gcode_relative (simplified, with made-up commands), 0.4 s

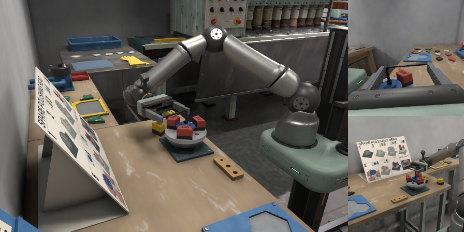R 524 -48 127, -25 97 0, 97 25 0, 93. Base. Camera 842 655 471, -38 -83 -41, -91 41 1

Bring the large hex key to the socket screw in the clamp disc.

G91 G1 X-0.3 Y0.6 Z-3.0 A0.0 B0.0 C-0.3 S83.6
